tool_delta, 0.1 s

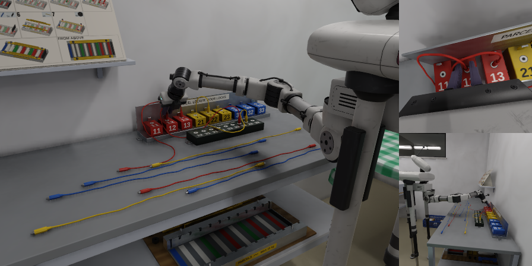R -141 409 1319, -34 76 55, 85 1 52, 18. Base. Camera 511, 0 36 93, 100 0 0

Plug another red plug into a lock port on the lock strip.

R506500497500500500500
